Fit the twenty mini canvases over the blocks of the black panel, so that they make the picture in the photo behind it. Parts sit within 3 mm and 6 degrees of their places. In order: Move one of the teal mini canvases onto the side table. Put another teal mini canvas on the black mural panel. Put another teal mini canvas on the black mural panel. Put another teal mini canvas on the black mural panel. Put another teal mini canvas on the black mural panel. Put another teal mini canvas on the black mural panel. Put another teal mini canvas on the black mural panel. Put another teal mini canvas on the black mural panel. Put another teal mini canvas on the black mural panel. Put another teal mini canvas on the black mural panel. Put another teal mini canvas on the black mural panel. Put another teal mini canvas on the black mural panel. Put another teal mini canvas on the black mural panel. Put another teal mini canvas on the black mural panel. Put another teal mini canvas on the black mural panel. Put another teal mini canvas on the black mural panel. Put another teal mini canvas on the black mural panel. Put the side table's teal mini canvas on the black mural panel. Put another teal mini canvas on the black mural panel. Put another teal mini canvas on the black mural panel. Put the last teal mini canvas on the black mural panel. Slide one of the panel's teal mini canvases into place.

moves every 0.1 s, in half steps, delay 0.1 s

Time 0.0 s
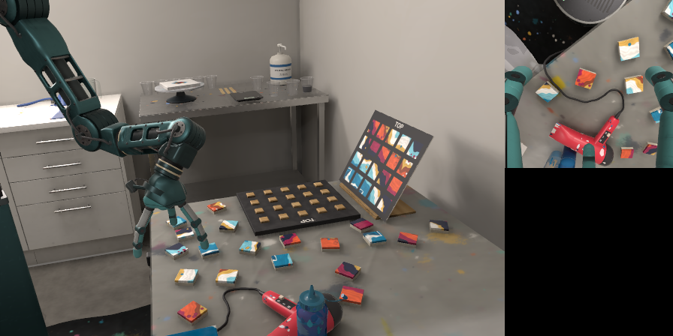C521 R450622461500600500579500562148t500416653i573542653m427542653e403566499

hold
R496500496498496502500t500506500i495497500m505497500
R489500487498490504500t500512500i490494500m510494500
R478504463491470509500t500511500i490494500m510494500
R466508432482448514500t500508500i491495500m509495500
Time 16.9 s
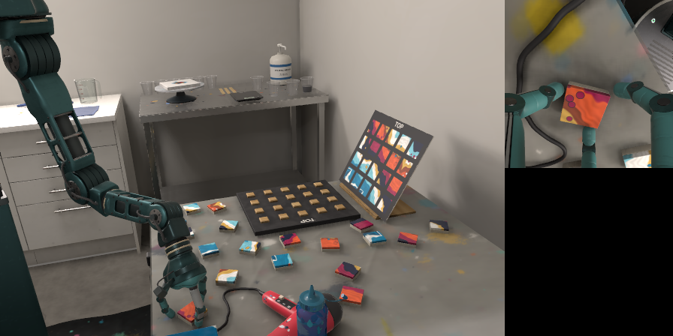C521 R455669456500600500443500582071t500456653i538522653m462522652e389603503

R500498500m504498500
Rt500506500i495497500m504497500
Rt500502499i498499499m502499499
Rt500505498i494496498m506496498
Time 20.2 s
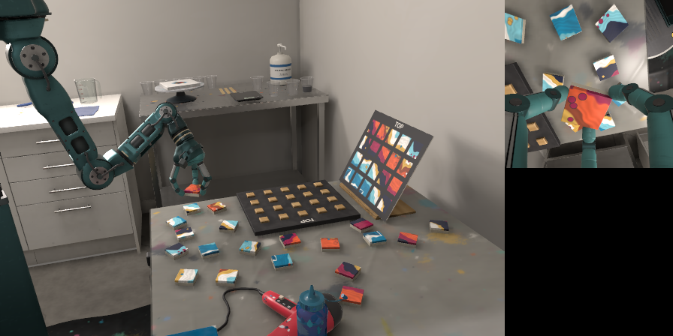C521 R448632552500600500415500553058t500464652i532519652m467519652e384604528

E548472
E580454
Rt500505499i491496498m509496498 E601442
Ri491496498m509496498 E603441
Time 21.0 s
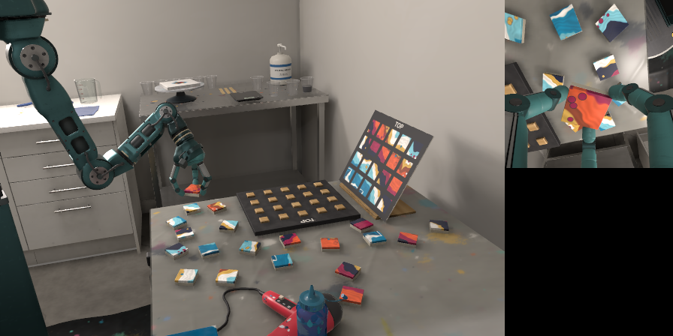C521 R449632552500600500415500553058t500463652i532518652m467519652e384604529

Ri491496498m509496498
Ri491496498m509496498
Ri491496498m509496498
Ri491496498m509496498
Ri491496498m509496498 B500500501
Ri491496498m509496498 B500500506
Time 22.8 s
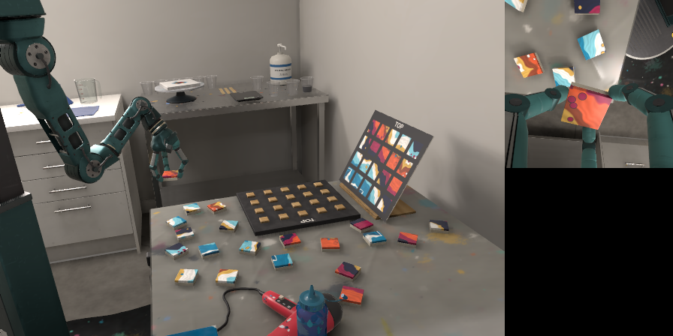C521 R421632587500600500401500513058t500463652i532519652m467519652e373604540

Ri491496498m510497498 B500500587
Ri491496498m510497498 B500500587
Ri491496498m510497498 B500500587
Ri491496498m510497498 B500500586
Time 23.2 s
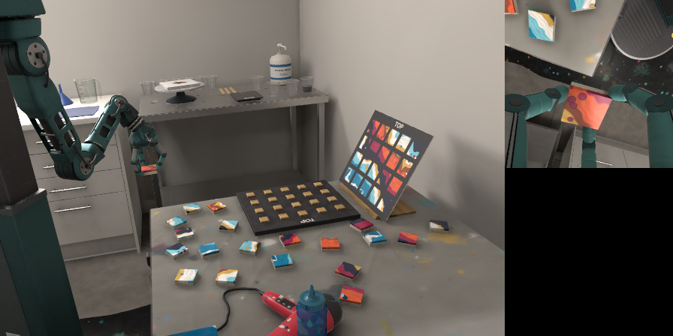C521 R398632602500600500401500488058t500463652i532519652m467519652e363604544

Ri491496498m510497498 B500500582
R500500500i491496498m510497498 B500500579
Ri491496498m510497498 B500500575
Ri491496498m510497498 B500500570
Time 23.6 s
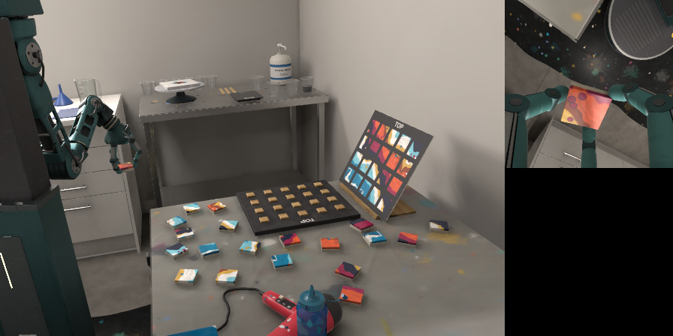C521 R373632611500600500406500466058t500463652i532519652m467519652e353604546

Ri491496498m510497497 B500500564
Ri491496498m510497497 B500500557
Ri491496498m510497498 B500500550
Ri490496498m509497498 B500500542
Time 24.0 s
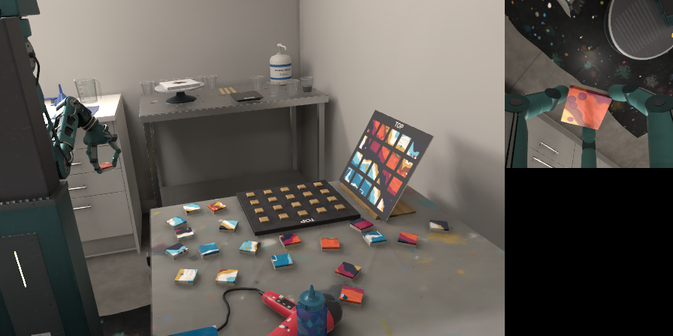C521 R354632613500600500414500449058t500463652i532519652m467519652e345604546

R502500500i490496498m510497498 B500500533
Ri491496498m510497498 B500500524
Ri491496498m510497498 B500500515
R502500499500502500500i491496497m510497497
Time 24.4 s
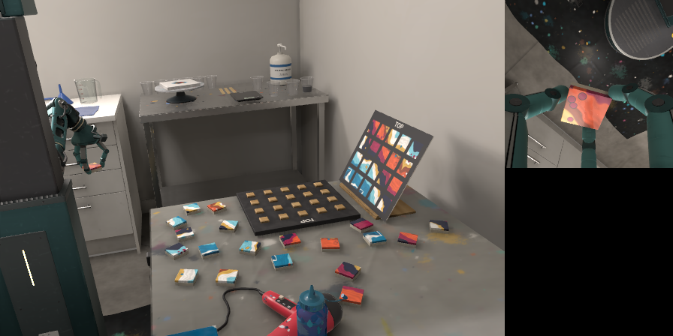C521 R344632613500600500419500442058t500463652i532519653m467519652e341604545

Ri491496497m510497497 B506500497
Ri491496497m510497497 B516500488
Ri491496498m510497498 B529499478
R500504508i491496498m510497498 B540499470
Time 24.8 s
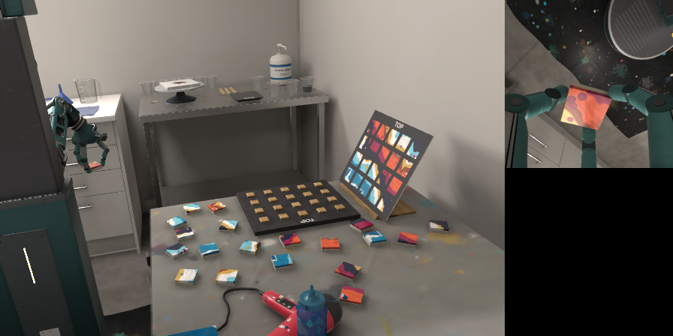C521 R345631616500600500417500444058t500463652i532519652m467519652e340604548

Ri491496498m510497498 B551498464
Ri490496498m510497498 B559498459
Ri490496498m510497498 B564497454
Ri491496498m510497498 B567497452
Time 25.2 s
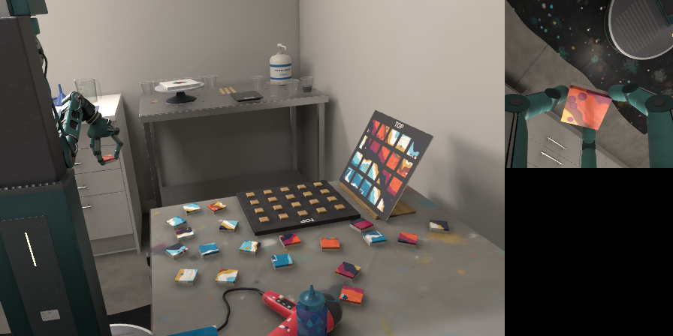C521 R353632638500600500412500453058t500463652i532518652m467519652e341604567

R502500500i491496498m510497498 B569497451
Ri491496498m510497498 B568497452
Ri490496498m510497498 B565497453
Ri490496498m510497498 B560497457
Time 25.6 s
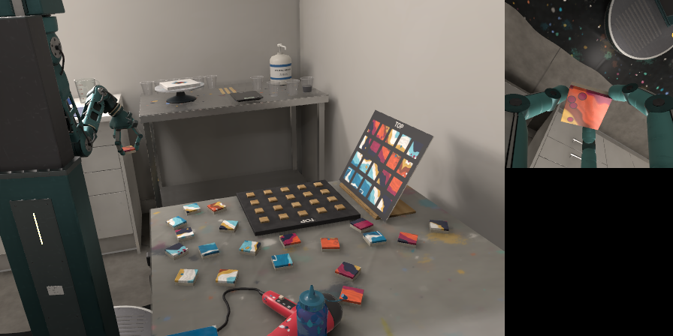C521 R366632664500600500406500466058t500463652i532519652m467519652e344604596

Ri490496498m510497498 B553498463
Ri490496497m510497498 B543498470
Rt500505499i490496497m510497498 B532499478
Ri490496497m510497498 B520499486
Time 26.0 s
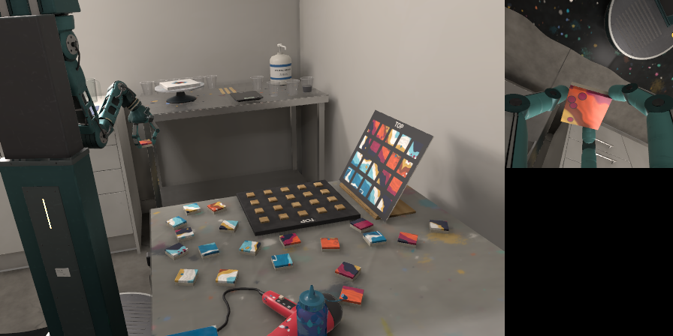C521 R379632682500600500403500476058t500463652i532518652m467519652e350604618

R497496494i491496498m510497498 B509499495
Ri491496498m510497498
R498498496i491496498m510497498 B500500499
Ri491496497m510497498 B502500497
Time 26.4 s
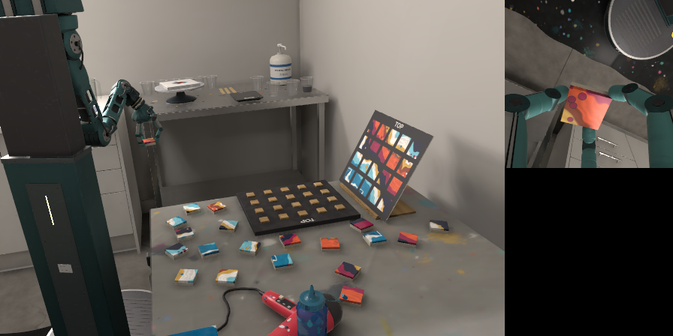C521 R380632685500600500403500477058t500463652i532518652m467519652e351604623

Ri490496497m510497498 B504500496
Ri490496497m510497498 B505500496
Ri491496498m510497498 B505499496
Ri491496498m510497498 B506499495
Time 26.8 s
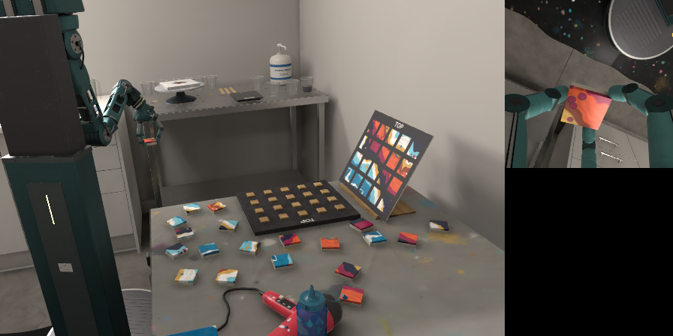C521 R381632686500600500402500478058t500463652i532518652m467519652e352604624

Ri491496498m510497498 B507499495
Ri490496498m510497498 B508499495
R500500502i490496498m510497498 B508499495
Ri490496497m510497497 B509499494
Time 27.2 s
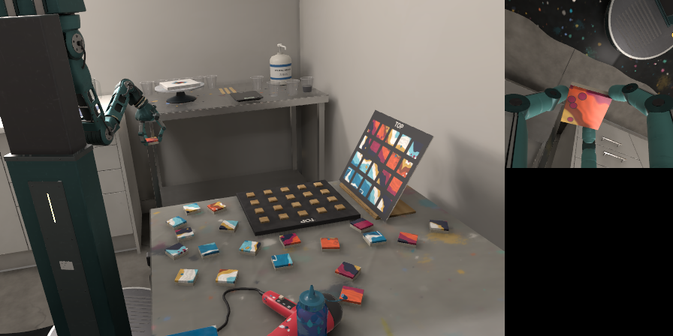C521 R383632688500600500402500480058t500463652i532518652m467519652e353604627

Ri490496497m510497498 B510499494
Ri490496497m510497498 B510499494
Ri491496498m510497498 B510500494
Ri491496498m510497498 B511499493
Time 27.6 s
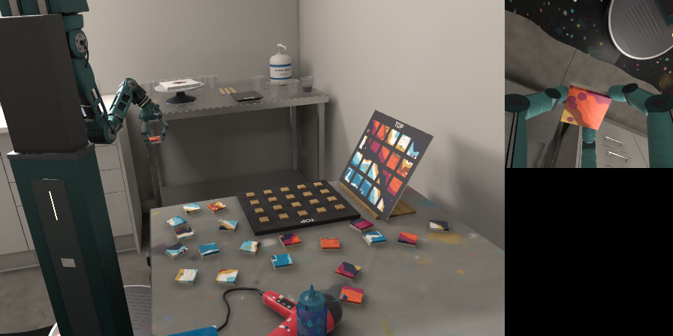C521 R386632691500600500402500482058t500463652i532518652m467519652e354604630

Ri491496498m510497498 B511499492
Ri490496497m510497498 B511499493
Ri490496497m510497498 B511500494
Ri490496497m510497498 B512500493
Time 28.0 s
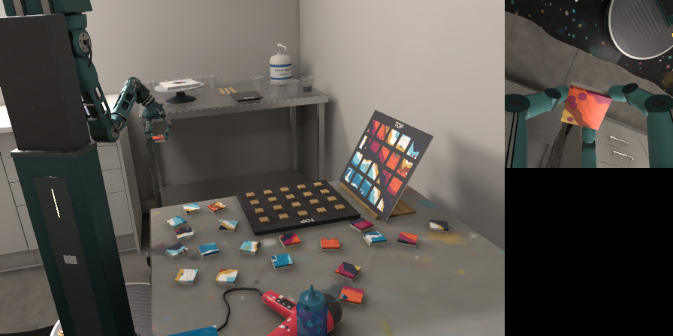C521 R389632695500600500401500484058t500463652i532518652m467519652e356604635

Ri491496498m510497498 B512500492
Ri491496498m510497498 B511499492
Ri491496498m510497498 B511499492
Ri490496497m510497497 B510500493
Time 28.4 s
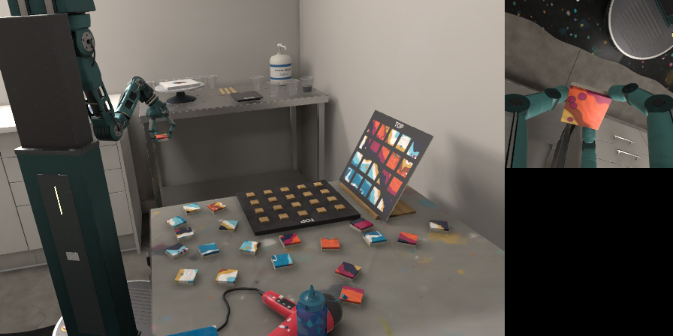C521 R392632699500600500401500486058t500463652i532518652m467519652e358604639

Ri490496497m510497497 B510500493
Ri490496498m510497498 B509500493
Ri491496498m510497498 B509499493
Ri491496498m510497498 B508500494
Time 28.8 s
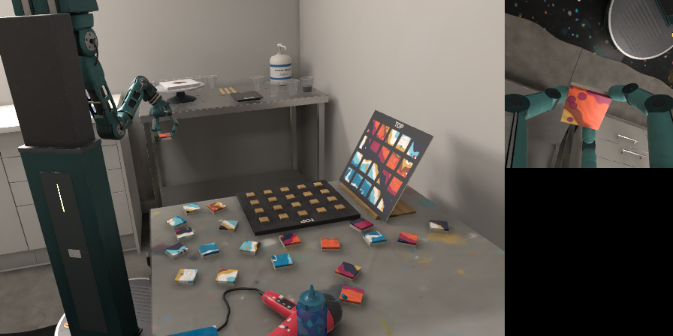C521 R395632701500600500401500488058t500463652i532518652m467519652e359604643

Ri490496497m510497498 B508500495
Ri490496497m510497498 B507500495
Ri490496497m510497498 B506500495
Ri491496498m510497498 B505500495
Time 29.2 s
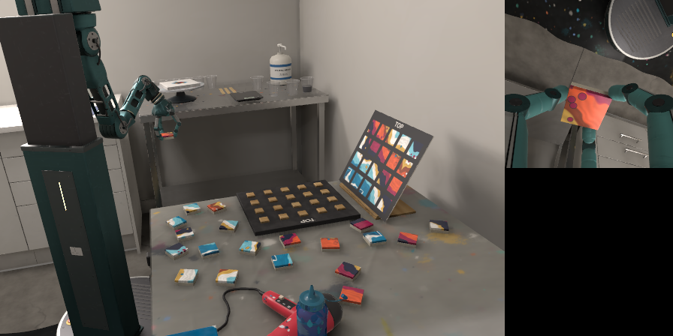C521 R397632704500600500401500490058t500463652i532518652m467519652e361604646

Ri491496498m510497498 B504500496
Ri491496498m510497498 B503500497
Ri490496497m510497498 B502500498
Ri490496497m510497498
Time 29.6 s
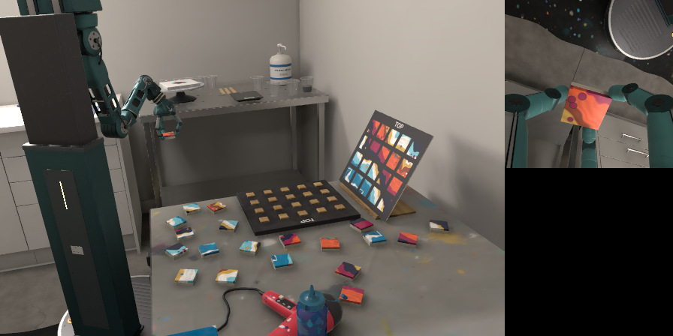C521 R399632705500600500400500491058t500463652i532518652m467519652e362604648

Ri490496497m510497498
Ri491496498m510497498
Ri491496498m510497498
Ri491496498m510497498
Ri490496497m510497498
Ri490496497m510497498
Ri490496498m510497498
Ri491496498m510497498
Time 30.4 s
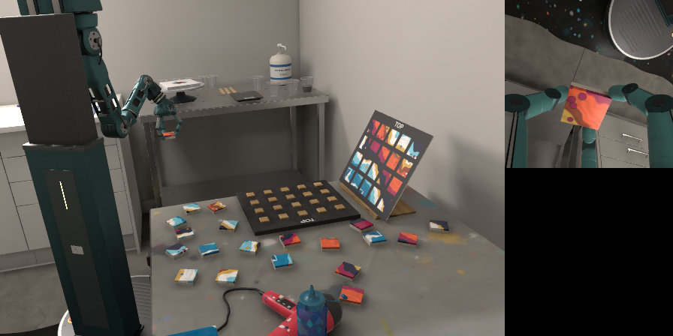C521 R399632705500600500400500491058t500463652i532518652m467519652e362604648

Ri491496498m510497498
Ri490496497m510497498
Ri490496497m510497498
Ri490496497m510497498
Ri491496498m510497498
Ri491497498m510497498
Ri491496498m510497498
Ri490496498m510497498
Ri490496497m510497497
Ri490496497m510497498
Ri490496497m510497498
Ri491496498m510497498
Ri491497498m510497498
Ri491496498m510497498
Ri490496498m510497498
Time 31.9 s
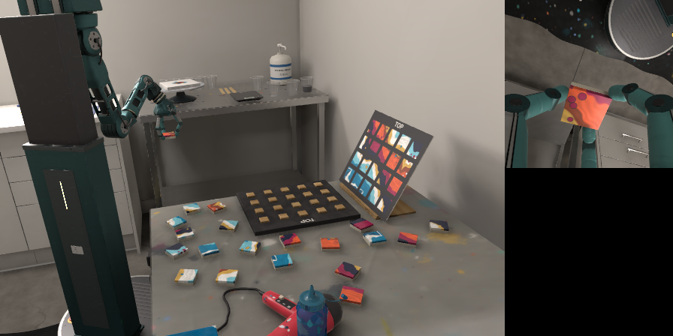C521 R399632705500600500400500491058t500463652i532518652m467519652e362604648

Ri490496497m510497497
Ri490496497m510497498
Ri490496497m510497498
R500492500i491496498m510498498
R500482500i491497498m510497498
R500476500i491496498m510497498
R500478500i490496498m510497498
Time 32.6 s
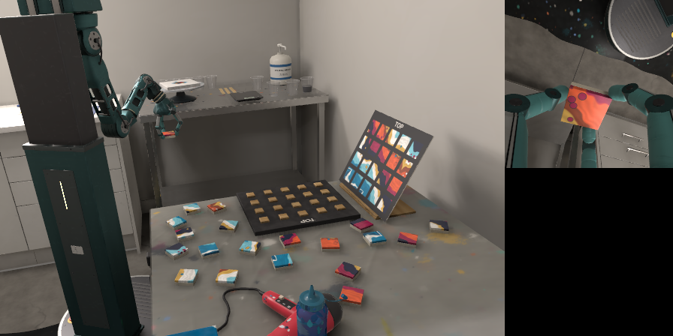C521 R399630705500600500400500491058t500463652i532518652m467519652e362604648

R500486500i490496497m510497497
R500494500i490496497m510498498
Ri490496497m510498498
Ri491497498m510498498
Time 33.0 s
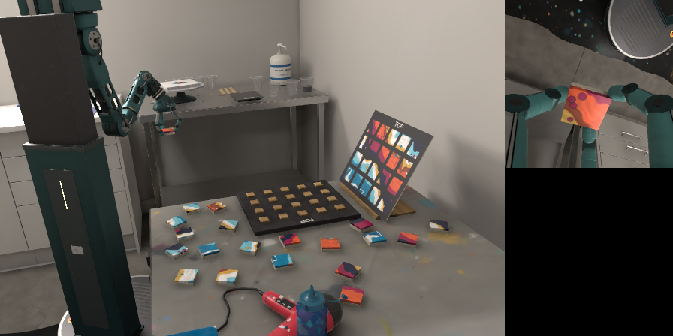C521 R399627705500600500400500491058t500463652i532518652m467519652e362603650

Ri491497498m510497498
Ri491496498m510498498 B500500502
Ri490496498m510498498 B500500505
Ri490496498m510498498
Rt500504499i490496497m510498498
Ri490496497m510498498
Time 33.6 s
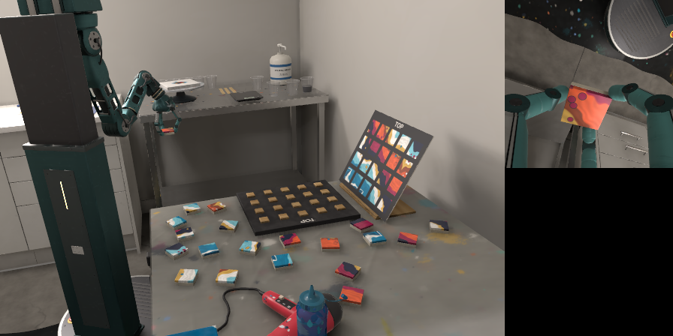C521 R398627705500600500401500490058t500463652i532518652m467519652e362603650

Ri490496497m510498498
Ri491497498m510498498
Ri491497498m510498498
Ri491497498m510498498
Ri490496498m510498498
Ri490496497m510498498
Ri490496497m510498498
Ri490496497m510498498
Ri491497498m510498498
Ri491497498m510498498
Ri491496498m510498498
Ri490496498m510498498
Ri490496497m510498498
Ri490496497m510498498
Ri490496497m510498498
Ri491496498m510498498
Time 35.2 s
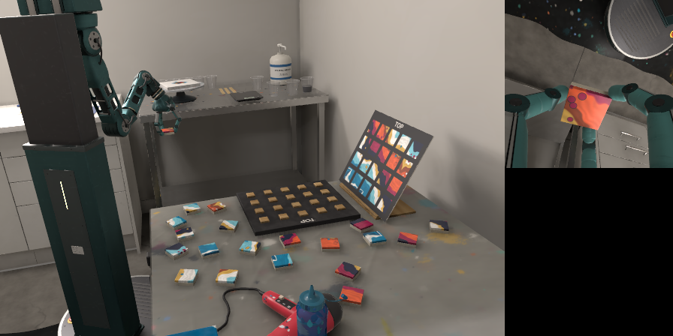C521 R398627705500600500401500490058t500463652i532518652m467519652e362603650

Ri491497498m510498498
Ri491496498m510498498
Ri490496497m510498498
Ri490496497m510498498
Ri490496498m510498498
Ri491496498m510498498
Ri491496498m510498498
Ri490496497m510498498 B498500500
Ri490496497m510498498 B489500500
Ri490496497m510498498 B474500500
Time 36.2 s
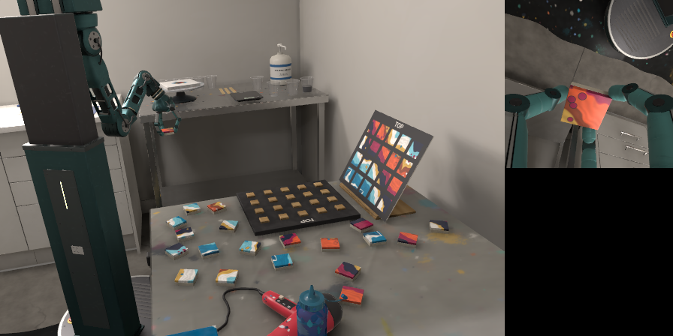C521 R398627705500600500401500490058t500463652i532518652m467519652e362603650

Ri491496498m510498498 B458500500
Ri491496498m510498498 B447500499
Ri491496498m510498498 B440500499
Ri490496497m510498498 B439500500
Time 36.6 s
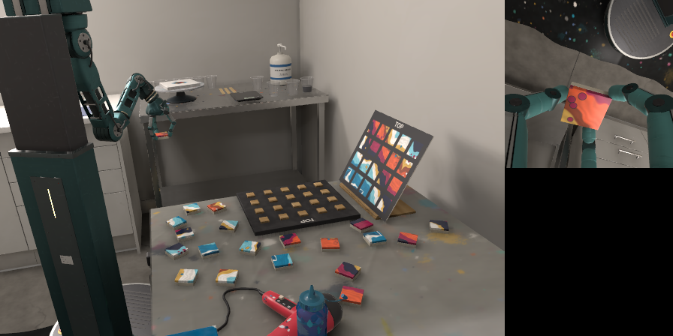C521 R393627688500600500401500490058t500463652i532518652m467519652e358603635

Ri490496497m510498498 B442500500
Ri490496497m510498498 B450500500
Ri491496498m510498498 B461500500
Ri491496498m510498498 B475500500
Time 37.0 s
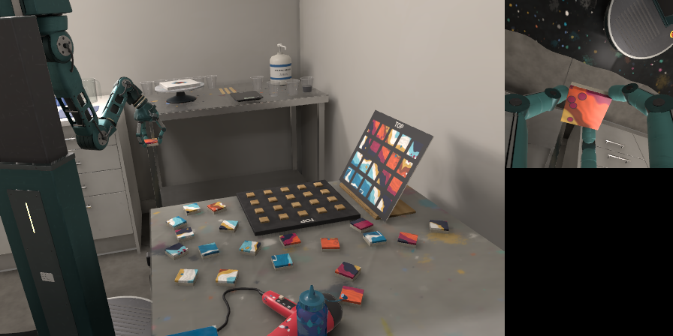C521 R388627665500600500401500490058t500463652i532518652m467519652e353603612

Ri491496498m510498498
Ri490496498m510498498
Ri490496497m510498498
Ri490496497m510498498
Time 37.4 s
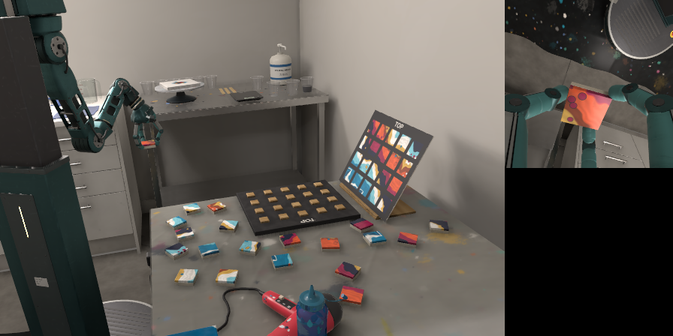C521 R387627661500600500401500490058t500463652i532518652m467519652e351603606

Ri490496497m510498498
Ri491496498m510498498
Ri491496498m510498498
Ri491496498m510498498
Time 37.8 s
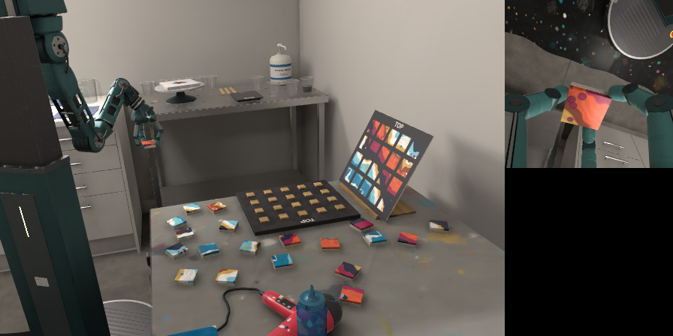C521 R387627661500600500401500490058t500463652i532518652m467519652e351603606

Ri490496497m510498498
Ri490496497m510498498
Ri490496498m510498498
Ri491496498m510498498 B500500505
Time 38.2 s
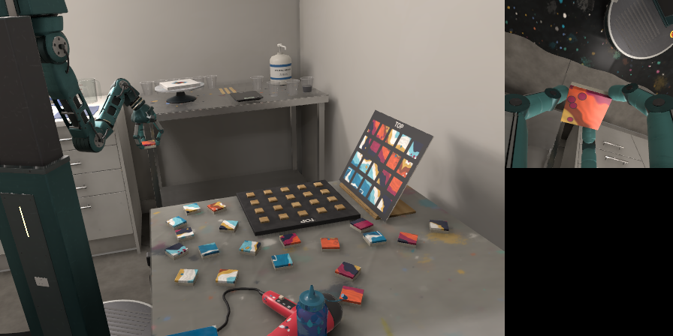C521 R387627662500600500401500490058t500463652i532518652m467519652e351603606

Ri491496498m510498498 B500500516
Ri490496497m510498498 B500500532
R499500502i490496497m510498498 B500500547
Ri490496497m510498498 B500500560
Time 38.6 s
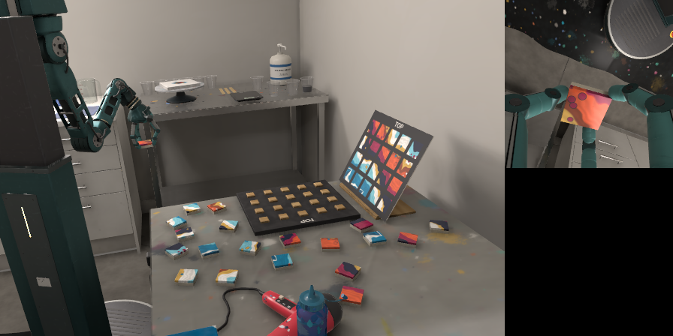C521 R381627664500600500401500484058t500463652i532518652m467519652e349603607

R496500501i491496498m510498498 B500500569
Ri491496498m510498498 B500500575
Ri491496498m510498498 B500500577
Ri490496498m510498498 B500500576
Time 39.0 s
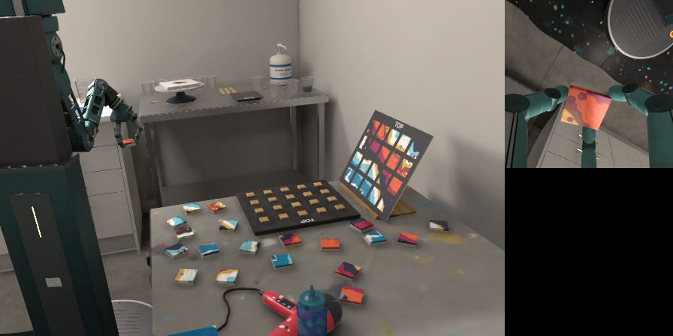C521 R360627671500600500406500465058t500463652i532518652m467519652e341603608

Ri490496497m510498498 B500500571
Ri490496497m510498498 B500500563
Ri490496497m510498498 B500500553
Ri491496498m510498498 B500500540
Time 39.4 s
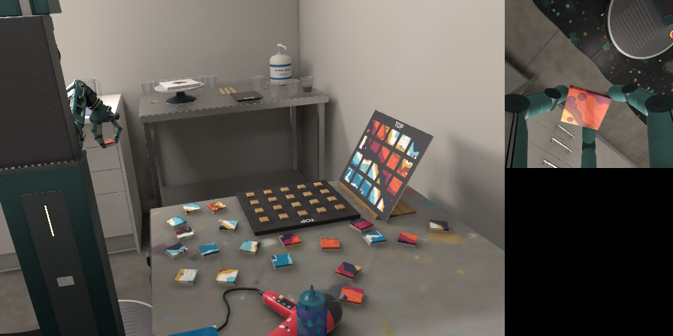C521 R338627673500600500415500447058t500463652i532518652m467519652e332603608

Ri491496498m510498498 B500500525
R502500501i491496498m510498498
R504500499i490496498m510498498 B504500498
Ri490496497m510498498 B509500490
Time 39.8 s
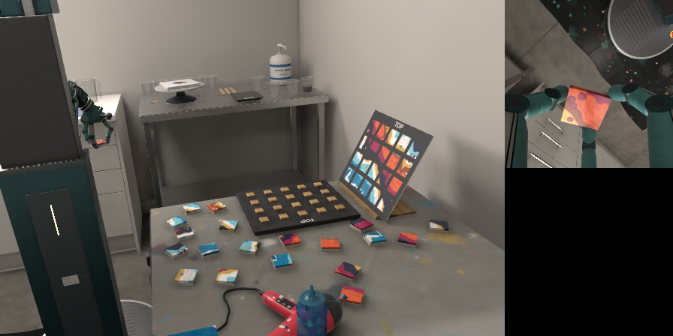C521 R331627673500600500419500442058t500463652i532518652m467519652e328603607

R501500502i490496497m510498498 B515500484
Ri490496497m510498498 B521500479
Ri491496498m510498498 B527499473
Ri491496498m510498498 B533499467
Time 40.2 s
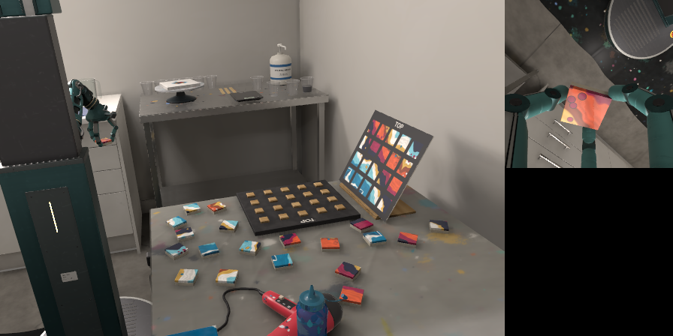C521 R335627679500600500416500446058t500463652i532518652m467519652e329603612

R502500502i491496498m510498498 B539499462
R502500500i490496497m510498498 B544498458
Ri490496497m510498498 B549498452
Ri490496498m510498498 B553497448
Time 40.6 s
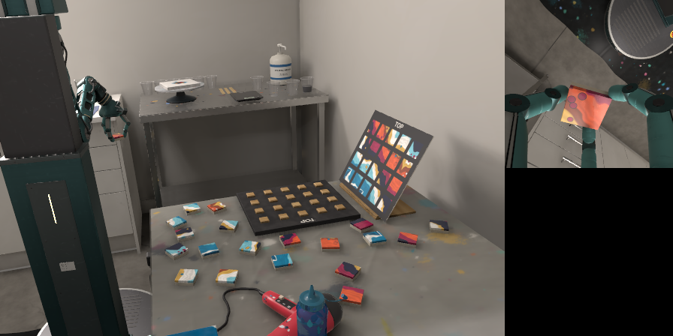C521 R345627695500600500410500456058t500463652i532518652m467519652e330603628

Ri491496498m510498498 B558497444
Ri491496498m510498498 B562496439
Ri490496497m510498498 B565496437
Ri490496497m510498498 B568496433
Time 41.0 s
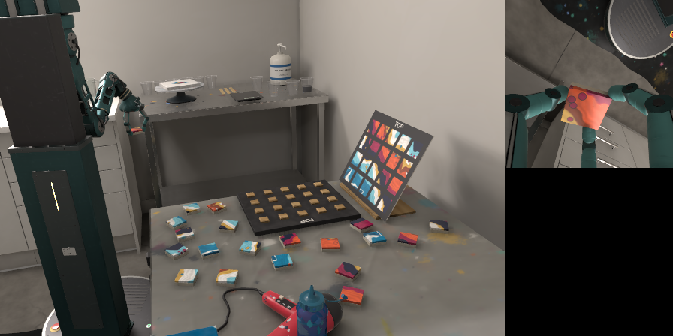C521 R362627716500600500404500471058t500463652i532518652m467519652e336603652

Ri490496497m510498498 B571495431
R504500499i491496498m510498498 B574495427
Ri491496498m510498498 B575495427
Ri491496498m510498498 B577495426
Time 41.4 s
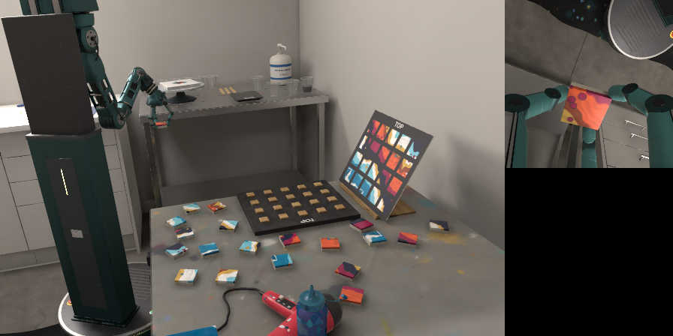C521 R388627737500600500400500491058t500463652i532518652m467519652e349603679

Ri490496498m510498498 B578494424
Ri490496497m510498498 B577494424
Ri490496497m510498498 B577494425
Ri490496497m510498498 B577494426
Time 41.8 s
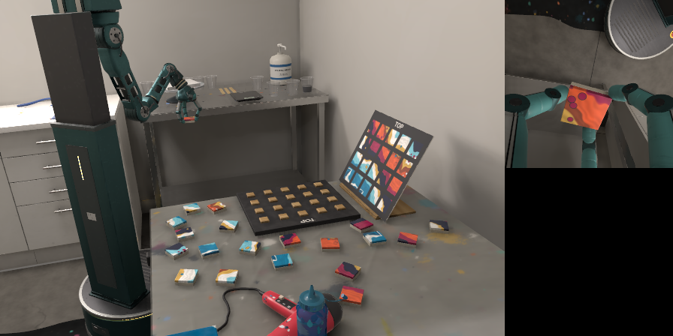C521 R420627754500600500401500514058t500463652i532518652m467519652e369603705

Ri491496498m510498498 B576494426
Ri491496498m510498498 B574494428
Ri491496498m510498498 B572495431
Ri490496498m510498498 B570495434
